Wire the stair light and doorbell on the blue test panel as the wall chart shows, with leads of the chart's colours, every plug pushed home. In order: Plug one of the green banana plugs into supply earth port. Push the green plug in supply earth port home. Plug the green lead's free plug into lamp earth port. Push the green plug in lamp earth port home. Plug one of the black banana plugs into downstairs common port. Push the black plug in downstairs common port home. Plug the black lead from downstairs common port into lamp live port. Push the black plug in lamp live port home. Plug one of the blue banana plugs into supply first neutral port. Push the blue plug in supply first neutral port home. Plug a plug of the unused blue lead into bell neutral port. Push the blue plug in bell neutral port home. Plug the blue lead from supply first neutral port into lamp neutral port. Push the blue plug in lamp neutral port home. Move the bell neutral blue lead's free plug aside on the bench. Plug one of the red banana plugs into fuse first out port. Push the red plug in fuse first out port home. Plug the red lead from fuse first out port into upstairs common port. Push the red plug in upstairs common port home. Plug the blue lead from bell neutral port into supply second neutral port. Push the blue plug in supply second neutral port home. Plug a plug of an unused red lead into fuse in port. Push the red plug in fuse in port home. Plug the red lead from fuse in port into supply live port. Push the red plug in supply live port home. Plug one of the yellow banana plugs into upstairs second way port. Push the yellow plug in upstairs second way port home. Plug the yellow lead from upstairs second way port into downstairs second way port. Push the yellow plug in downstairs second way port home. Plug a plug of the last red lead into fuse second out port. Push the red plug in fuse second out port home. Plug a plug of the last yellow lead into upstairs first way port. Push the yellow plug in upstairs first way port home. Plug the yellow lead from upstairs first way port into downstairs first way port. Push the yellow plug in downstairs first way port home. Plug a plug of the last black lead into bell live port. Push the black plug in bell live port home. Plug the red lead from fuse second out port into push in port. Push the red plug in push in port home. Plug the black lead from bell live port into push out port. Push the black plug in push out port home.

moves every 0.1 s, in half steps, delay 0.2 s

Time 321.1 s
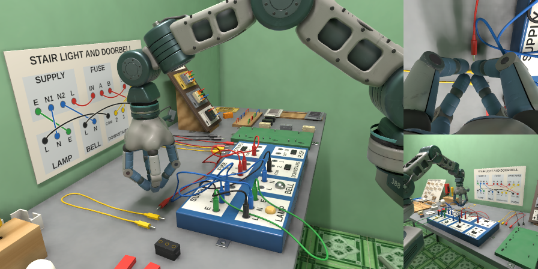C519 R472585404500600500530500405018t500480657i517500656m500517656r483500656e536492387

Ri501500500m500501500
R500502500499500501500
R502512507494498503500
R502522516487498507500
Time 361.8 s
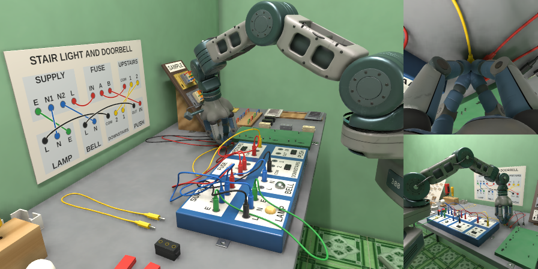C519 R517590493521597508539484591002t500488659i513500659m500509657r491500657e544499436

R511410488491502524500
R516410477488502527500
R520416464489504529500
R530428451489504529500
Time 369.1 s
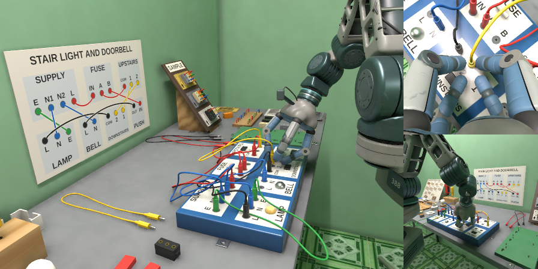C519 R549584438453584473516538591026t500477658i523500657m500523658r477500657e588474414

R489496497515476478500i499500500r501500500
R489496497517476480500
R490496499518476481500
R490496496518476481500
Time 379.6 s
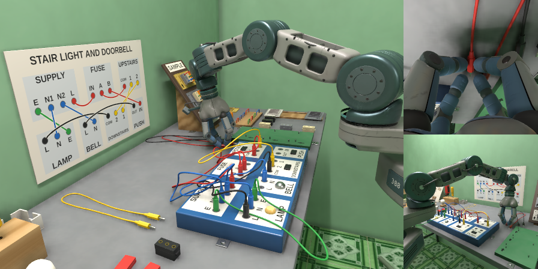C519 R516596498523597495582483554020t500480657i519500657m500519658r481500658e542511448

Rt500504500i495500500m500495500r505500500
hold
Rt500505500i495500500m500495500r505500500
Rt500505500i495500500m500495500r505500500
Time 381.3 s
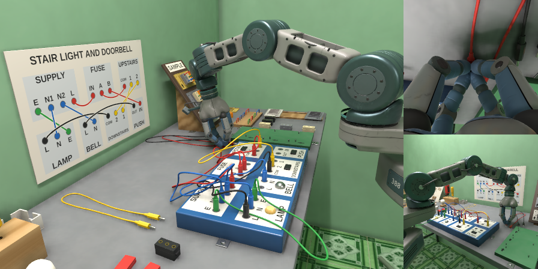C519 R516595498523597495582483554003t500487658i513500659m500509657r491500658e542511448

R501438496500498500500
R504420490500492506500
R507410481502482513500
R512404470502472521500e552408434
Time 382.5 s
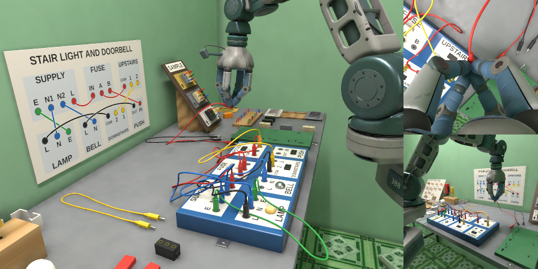C519 R524552471481598494541514590002t500488658i513500659m500509657r491500657e572472417

R519502410479458530500
R514518416478458529500
R510534421475458526500
R507552435474460525500
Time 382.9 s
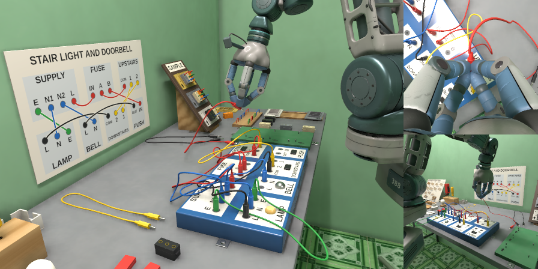C519 R527551454466591477511528595002t500488658i513500659m500509657r491500657e579469414

R505568452472458523500
R504582476472458520500
R503588500472460518500
R503578508476468513500
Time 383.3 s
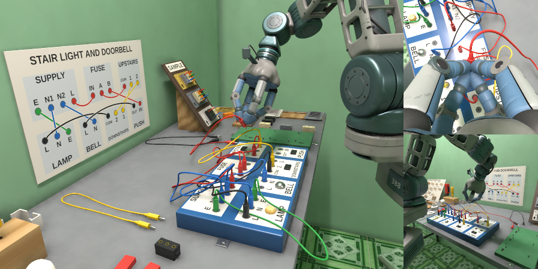C519 R529565440463576447473546585002t500488658i513500659m500509657r491500657e578476430

R503564506483476509500
R500544500492488506500
R499530499
R500514500
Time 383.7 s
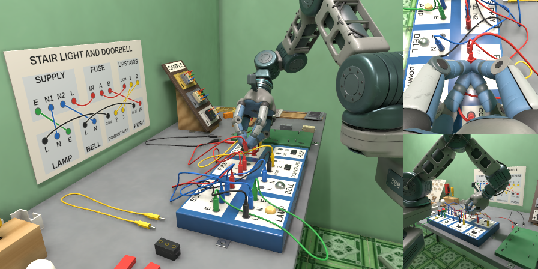C519 R529578441469566432455553572002t500488658i513500659m500509657r491500657e575490449

hold
hold
hold
R501508501t500521487i469500479m500473481r527500481
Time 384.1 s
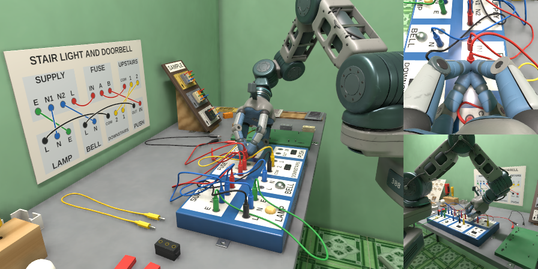C519 R529581441468566431455553572002t500488658i513500659m500509657r491500657e574491449

R504514501t500519488i472500481m500476483r525500483
R503514503t500518490i473500483m500477485r523500485
R501508501t500517490i475500484m500479486r522500486
R501506501t500516491i476500485m500480487r521500487
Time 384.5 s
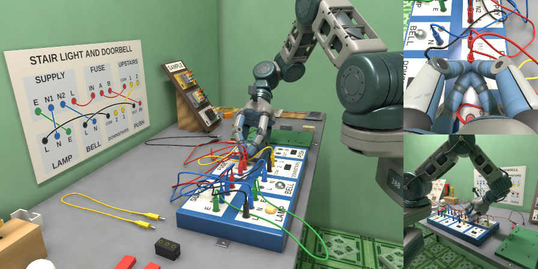C519 R530583441468566431455553572002t500488658i513500659m500509657r491500657e574492450

R501506501r520500487
Rt500515492i477500486m500481488r520500488
R500504503r519500488
R502502504
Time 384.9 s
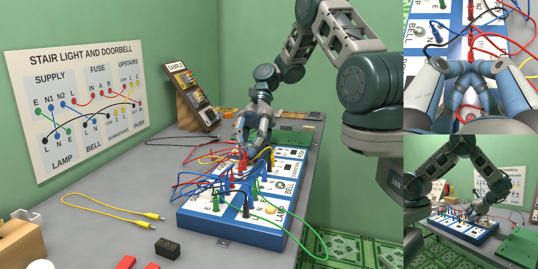C519 R530584441468566432455553572002t500488658i513500659m500509657r491500658e574493450

R503500508i478500487m500482489
R504498510
R505498513
R505498513t500513493i481500489m500484491r516500490
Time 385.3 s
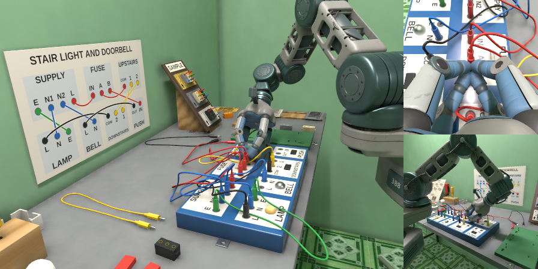C519 R530584443469566432455553572002t500488658i513500659m500509657r491500658e575493451

R503500511i480500488m500484490r517500490
Rt500514492i478500487m500482489r519500489
hold
R501500501
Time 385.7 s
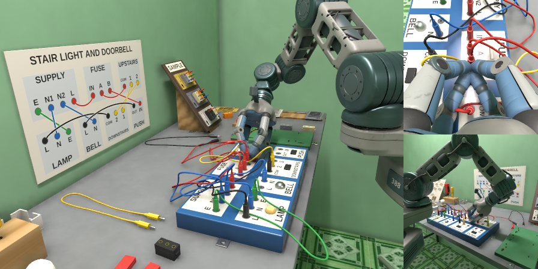C519 R531584445469566431455553572002t500488658i513500659m500509657r491500658e575494453

hold
Rt500518490i473500483m500477485r524500485
R501502501t500528481i459500467m500463469r538500469
R501506501t500529479i457500464m500461467r540500466
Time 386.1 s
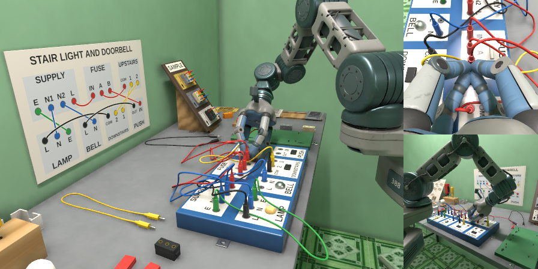C519 R531584445468566431455553572002t500488658i513500659m500509657r491500658e576494453

R500506503t500524484i464500473m500468475r533500475
R499508501t500527481i459500467m500464470r537500469
R499508501t500530478i455500461m500460465r540500464
R499508501t500531477i454500459m500459463r542500462
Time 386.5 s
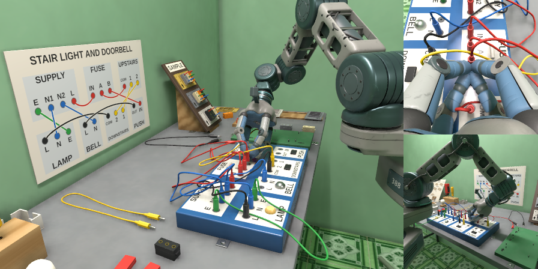C519 R531584445468565431455553571001t500488658i513500659m500508657r491500657e576494454

R499506501t500524484i463500471m500468474r532500474
Rt500508494i485500489m500490492r511500491
Rt500496500i502500498m500507500r493500500
Rt500494500i504500499m500509501r492500501
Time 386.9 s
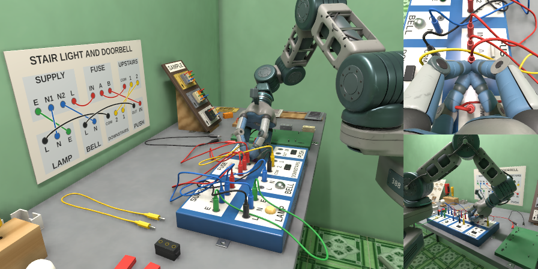C519 R531585445469565431455554572001t500488657i513500659m500508657r491500657e575495454

Rt500494500i505500499r493500501
Rt500496500i504500500
Rt500499500
R501500499501500499500t500497501i504500501m500505500r495500500
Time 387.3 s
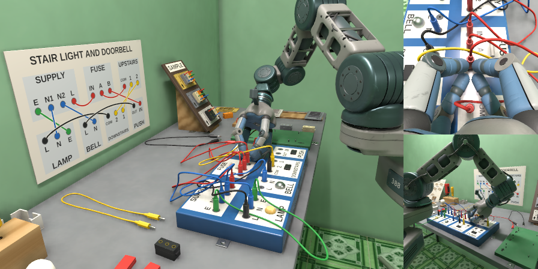C519 R531586445469566432455553572016t500482657i517500657m500517657r483500658e575495454

R500498497514500494500
R497494494527500487500t500496500i505500500m500506500r495500500
R494492489535500484500t500497500m500506501r494500501e479452397
R495492487536498482500r497500501
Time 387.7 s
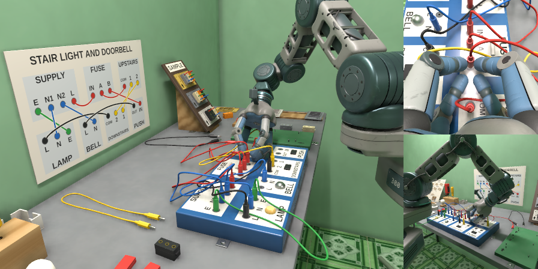C519 R531585445471573438458548577022t500479658i521500658m500520657r480500657e574490446

R494492486536498482500m500502500r499500500
R493492485536500482500m500500499
R493492485538500484500m500499500
R493492485536500482500
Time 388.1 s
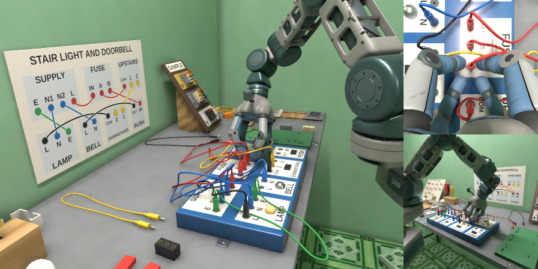C519 R530584443483591462463530588027t500477658i523500657m500523657r477500658e570481424

R494492486536500482500
R493494487536500482500t500501500i499500500m500499500
R494496489536498482500t500508497i489500496m500488495r512500495
R496498490535498484500t500519490i473500485m500472484r528500484
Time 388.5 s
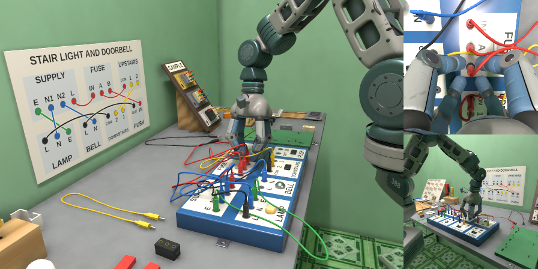C519 R529583441494599487465510593026t500478657i522500657m500523658r477500657e568476405

R497500494524500490500t500527483i462500473m500461472r540500472
Rt500519488i471500479m500472479r529500479
Rt500513493i479500486m500480487r521500486
hold
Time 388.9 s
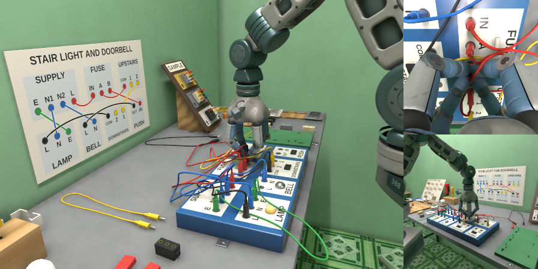C519 R529583440500600500465500594005t500487653i512500653m500511652r489500653e567474396

Rt500522485i466500472m500467473r534500472
Rt500526482i462500467m500463468r538500467
Rt500526481i462500466m500463467r538500466
hold
Ri462500466
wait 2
R500506500
R500512500
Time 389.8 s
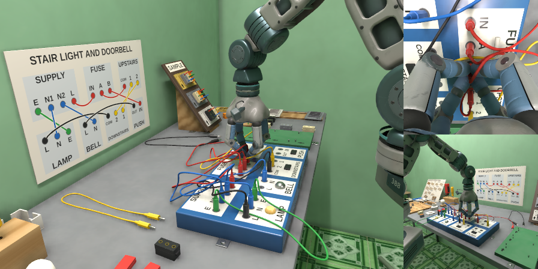C519 R529583440500600500465500594004t500487653i512500653m500510652r489500652e567474396

R500516500
R499522499
R499526499
R500528497
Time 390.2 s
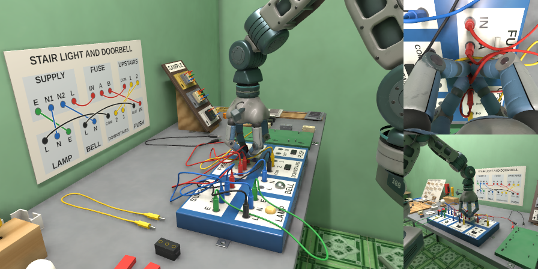C519 R529584440500600501465499594004t500488653i512500653m500510652r489500652e566475397

hold
hold
R500514497t500523484i464500470m500465470r536500470
R500510497t500521486i467500474m500469474r533500474
Rt500514491i476500483m500477483r524500483
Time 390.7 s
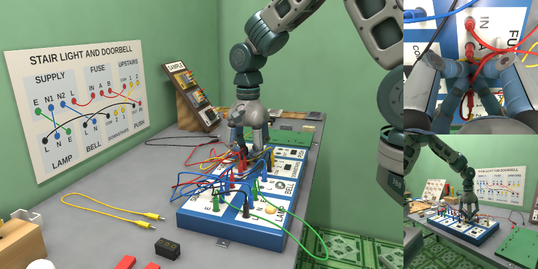C519 R529585441500600501465499594004t500488653i512500652m500510652r489500652e566475397

Rt500501500i495500498m500496498r504500498
Rt500490504i510500504m500511504r489500504
Rt500488505i512500505m500514505r487500505
Rt500488504i514500505m500515505r486500505
R499498499i512500504m500508503r493500503
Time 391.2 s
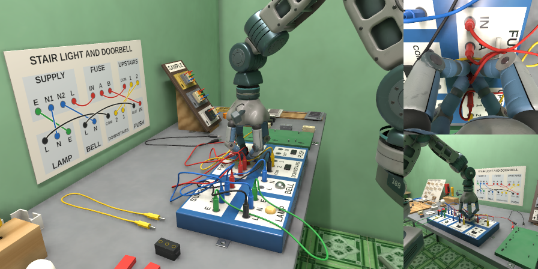C519 R529586440500600500465500594018t500480656i517500655m500518655r482500655e566476398

R499478499t500496501i509500503m500502501r498500501
R496458499t500498501i507500502r501500500
R496438499
R494428497t500501500i502500501m500499500
